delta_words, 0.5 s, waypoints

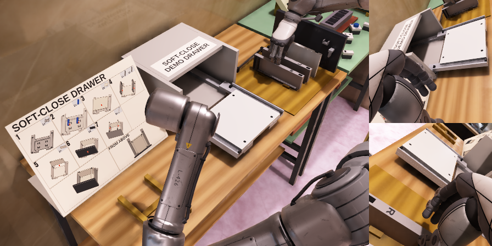R 377 872 1218, 0 100 0, -68 -1 -74, 25, tips 15 30 134, 25 71 135, 7 71 135, -11 44 71. L -6 713 645, 0 100 0, -13 0 -99, 46, tips 13 -20 134, 25 -82 136, 6 -82 135, -11 -82 131. Base. Camera 976, 0 71 70, 100 0 0

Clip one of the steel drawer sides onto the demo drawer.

R left 1 down 35 near 1 tipaway 0 close 10t501505500i500496500m500494500r500501500 L right 0 close 1t500500500i500499500m500499500r500500500 B500500500
